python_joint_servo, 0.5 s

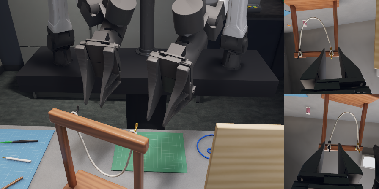R joints 40 10 117 -5 136 23, 477 -95 182, 92 -17 -36, 18 98 -1, 31. L joints 30 17 110 -15 93 4, 529 37 180, 83 -42 -38, 44 90 -4, 31. Camera 953 26 513, -83 -4 -55, -4 100 0
right.servo_j([0.695, 0.169, 2.037, -0.089, 2.371, 0.403])
right.gripper.move(0.031)
left.servo_j([0.520, 0.293, 1.924, -0.259, 1.618, 0.066])
left.gripper.move(0.031)

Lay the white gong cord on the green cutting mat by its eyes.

right.servo_j([0.689, 0.299, 2.194, -0.761, 2.477, 0.127])
right.gripper.move(0.028)
left.servo_j([0.498, 0.435, 1.993, -0.750, 1.527, -0.021])
left.gripper.move(0.028)
